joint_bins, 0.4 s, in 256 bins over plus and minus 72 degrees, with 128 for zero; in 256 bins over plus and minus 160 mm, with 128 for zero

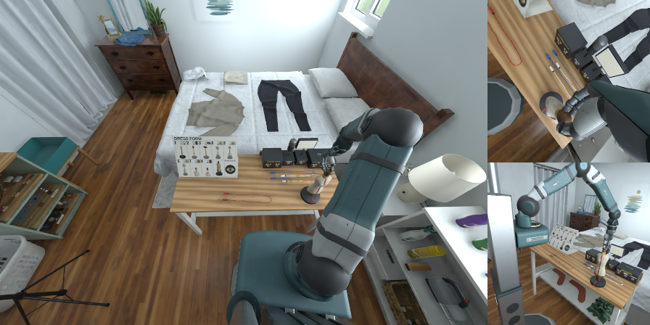R joints 22 46 92 43 -43, 519 -199 302, -56 -21 -80, 75 28 -60, 21, tips 14 28 124, 22 63 124, 4 65 125. Torso joints 817. Base. Head 7 55. Camera 12 182 1019, 58 7 -81, 12 -99 0

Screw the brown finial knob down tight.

134 128 129 128 210 16 128 126 128 127 129 129 128 128 128 128 128 128 128 128 128
